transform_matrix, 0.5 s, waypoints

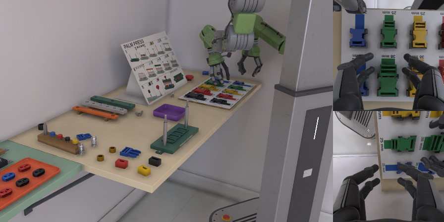R 425 -152 90, 3 -4 -100, 83 56 0, 42, tips 18 -29 147, 18 29 147, -18 29 146, -18 -29 146. L 493 -32 39, -31 -21 -93, -56 83 0, 67, tips 18 42 147, 18 -42 147, -18 -42 146, -18 42 146. Base. Camera -1137 1196 657, 81 -45 -37, -47 -88 4
right matrix: -0.560 0.828 0.030 0.425 0.827 0.561 -0.043 -0.152 -0.053 0.000 -0.999 0.090; gripper: 0.042; thumb: 0.018 -0.029 0.147; index: 0.018 0.029 0.147; middle: -0.018 0.029 0.146; ring: -0.018 -0.029 0.146
left matrix: -0.769 -0.557 -0.312 0.493 -0.516 0.830 -0.211 -0.032 0.377 -0.001 -0.926 0.039; gripper: 0.067; thumb: 0.018 0.042 0.147; index: 0.018 -0.042 0.147; middle: -0.018 -0.042 0.146; ring: -0.018 0.042 0.146
base: 0.000 0.000 0.000

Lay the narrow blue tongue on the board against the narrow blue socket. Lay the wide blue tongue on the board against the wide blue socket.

right ring: -0.018 -0.029 0.147
left matrix: -0.965 -0.249 -0.087 0.459 -0.247 0.969 -0.027 0.025 0.091 -0.004 -0.996 0.072; gripper: 0.040; thumb: 0.018 0.027 0.145; index: 0.018 -0.023 0.145; middle: -0.018 -0.022 0.144; ring: -0.018 0.022 0.144
